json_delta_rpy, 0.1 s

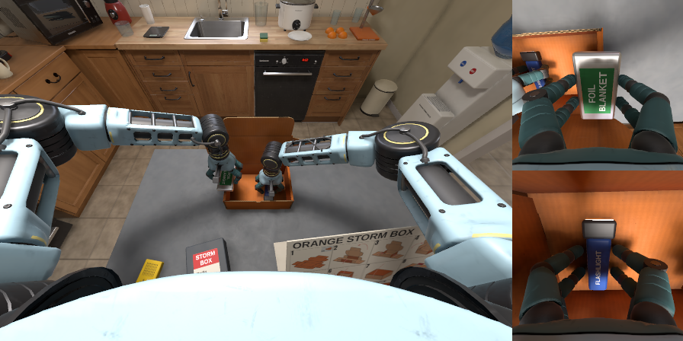R 448 -53 21, 0 0 -100, 0 100 0, 38, tips 19 -27 130, 19 28 131, -19 27 131, -19 -27 131. L 441 108 126, -1 0 -100, 6 100 0, 53, tips 19 34 131, 19 -36 131, -19 -35 131, -19 34 131. Base. Head 0 57. Camera 125 0 662, 54 0 -84, 0 -100 0

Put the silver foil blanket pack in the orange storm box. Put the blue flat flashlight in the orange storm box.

{"right": {"grip": 0.44}, "left": {"grip": 0.34}}
